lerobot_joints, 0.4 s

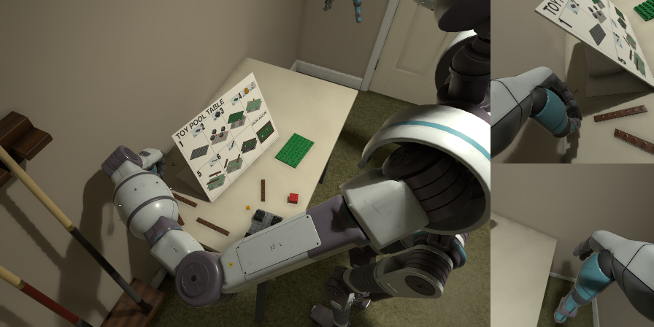R joints 16 73 12 109 68 -72 15, 604 -573 1111, 0 0 -100, 100 0 0, 119, tips 21 -14 152, 30 130 154, 6 130 155. L joints 55 46 -43 74 86 -63 -54, 755 341 836, 2 1 -100, -48 88 0, 26, tips 22 -35 153, 29 -80 154, 6 -81 154. Torso joints 532. Camera 47 690 1866, 39 -46 -80, -77 -64 0
{"right_j1.pos": 15.6, "right_j2.pos": 72.6, "right_j3.pos": 12.2, "right_j4.pos": 108.8, "right_j5.pos": 67.7, "right_j6.pos": -71.7, "right_j7.pos": 15.1, "right_grip.pos": 100, "right_thumb_x.pos": 21.3, "right_thumb_y.pos": -13.5, "right_thumb_z.pos": 151.9, "right_index_x.pos": 29.9, "right_index_y.pos": 129.6, "right_index_z.pos": 153.6, "right_middle_x.pos": 5.7, "right_middle_y.pos": 130.3, "right_middle_z.pos": 154.5, "left_j1.pos": 55.4, "left_j2.pos": 45.7, "left_j3.pos": -42.7, "left_j4.pos": 74.3, "left_j5.pos": 86.0, "left_j6.pos": -62.9, "left_j7.pos": -54.4, "left_grip.pos": 22, "left_thumb_x.pos": 21.6, "left_thumb_y.pos": -34.7, "left_thumb_z.pos": 153.0, "left_index_x.pos": 29.1, "left_index_y.pos": -80.3, "left_index_z.pos": 154.4, "left_middle_x.pos": 6.3, "left_middle_y.pos": -81.4, "left_middle_z.pos": 154.5, "t1.pos": 532.3}

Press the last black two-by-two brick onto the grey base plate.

{"right_j1.pos": 15.6, "right_j2.pos": 72.6, "right_j3.pos": 12.5, "right_j4.pos": 108.9, "right_j5.pos": 67.7, "right_j6.pos": -71.8, "right_j7.pos": 15.1, "right_grip.pos": 100, "right_thumb_x.pos": 21.3, "right_thumb_y.pos": -13.4, "right_thumb_z.pos": 152.0, "right_index_x.pos": 30.0, "right_index_y.pos": 129.5, "right_index_z.pos": 153.6, "right_middle_x.pos": 5.7, "right_middle_y.pos": 130.2, "right_middle_z.pos": 154.5, "left_j1.pos": 52.1, "left_j2.pos": 51.7, "left_j3.pos": -41.7, "left_j4.pos": 76.4, "left_j5.pos": 96.0, "left_j6.pos": -71.8, "left_j7.pos": -74.4, "left_grip.pos": 9, "left_thumb_x.pos": 24.3, "left_thumb_y.pos": -62.6, "left_thumb_z.pos": 143.7, "left_index_x.pos": 28.9, "left_index_y.pos": -61.5, "left_index_z.pos": 148.4, "left_middle_x.pos": 6.6, "left_middle_y.pos": -71.9, "left_middle_z.pos": 151.3, "t1.pos": 531.8}
